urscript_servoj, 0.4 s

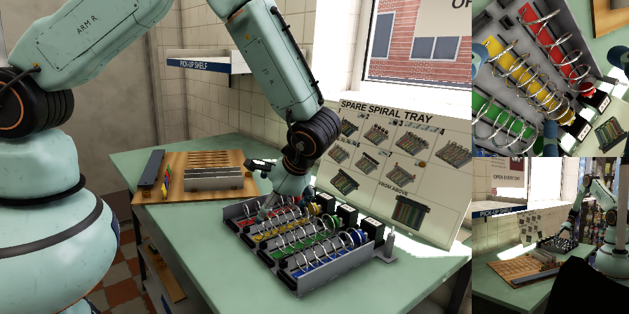R joints 37 44 101 46 55 -93, 445 -174 104, 18 55 -82, 90 25 36, 122, tips 0 -74 147, 60 35 147, -55 32 147. Torso joints 313. Base. Camera 8 -653 451, 52 78 -35, 83 -56 0
servoj([0.6467, 0.7692, 1.7569, 0.8008, 0.9599, -1.6256])
rq_move(36)
set_thumb([0.000, -0.074, 0.147])
set_index([0.060, 0.035, 0.147])
set_middle([-0.055, 0.032, 0.147])
set_torso([0.313])
set_base([0.000, 0.000, 0.0000])

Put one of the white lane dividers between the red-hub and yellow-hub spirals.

servoj([0.5401, 0.6638, 1.8659, 0.7806, 0.8399, -1.6386])
rq_move(94)
set_thumb([0.000, -0.057, 0.147])
set_index([0.044, 0.025, 0.147])
set_middle([-0.040, 0.023, 0.147])
